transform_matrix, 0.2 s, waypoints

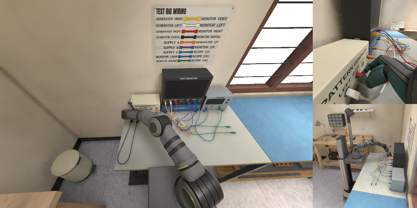R 613 220 51, 70 -3 -71, -4 -100 0, 0, tips 13 31 103, 13 49 105, 5 38 52. Base. Head -3 45. Camera 20 155 718, 71 -4 -71, -5 -100 0
matrix: 0.714 -0.038 0.699 0.613 -0.024 -0.999 -0.029 0.220 0.699 0.004 -0.715 0.051; gripper: 0.000; thumb: 0.013 0.031 0.103; index: 0.013 0.049 0.105; middle: 0.005 0.038 0.052
base: 0.000 0.000 0.000
head: -0.053 0.784

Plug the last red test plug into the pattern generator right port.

matrix: 0.713 -0.035 0.700 0.609 -0.023 -0.999 -0.027 0.219 0.700 0.003 -0.714 0.050; gripper: 0.001; thumb: 0.019 0.063 0.084; index: 0.021 0.015 0.082
head: -0.055 0.784
